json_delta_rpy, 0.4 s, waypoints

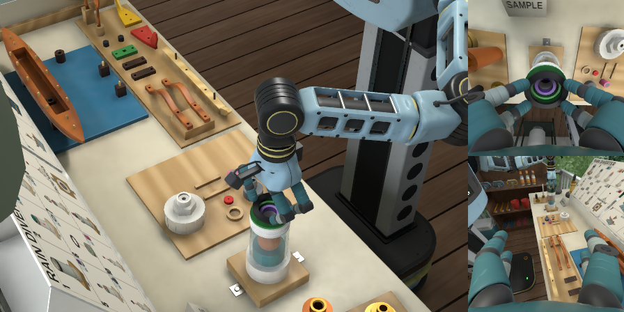R 335 -316 333, 20 89 -41, 97 -23 -2, 112, tips 19 -66 131, 19 66 131, -19 66 131, -19 -66 131. L 527 324 182, 0 0 -100, 1 -100 0, 43, tips 19 31 115, 19 -29 115, -19 -30 115, -19 30 116. Base. Camera 1013 951 1080, -39 -60 -70, -84 55 0

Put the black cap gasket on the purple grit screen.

{"right": {"position": {"x": 0.1, "y": -0.3, "z": -0.2}}, "left": {"position": {"x": 5.2, "y": 0.9, "z": -0.9}, "grip": 0.26, "thumb": {"thumb_x": 0.0, "thumb_y": -4.0, "thumb_z": -1.1}, "index": {"index_x": 0.0, "index_y": 6.9, "index_z": -2.5}, "middle": {"middle_x": 0.0, "middle_y": 6.5, "middle_z": -1.7}, "ring": {"ring_x": 0.0, "ring_y": -6.7, "ring_z": -2.6}}}
